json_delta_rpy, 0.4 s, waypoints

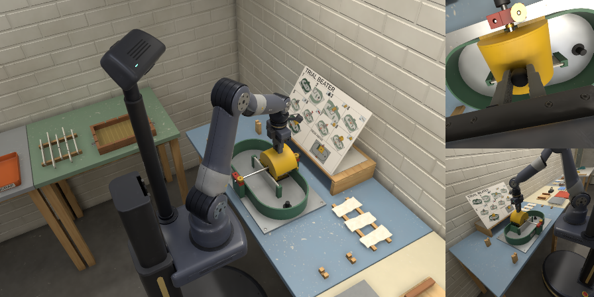R 458 185 181, -1 -1 -100, 2 -100 1, 25. Base. Camera -169 -756 1212, 28 69 -67, 90 -44 -7

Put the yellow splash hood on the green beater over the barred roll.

{"arm": {"position": {"x": 0.1, "y": 0.0, "z": 19.8}, "rotation": {"roll": 0.0, "pitch": -0.3, "yaw": 0.1}, "grip": 0.00}, "base": {"forward": -0.1, "left": 0.2, "turn_left": 0.0}}
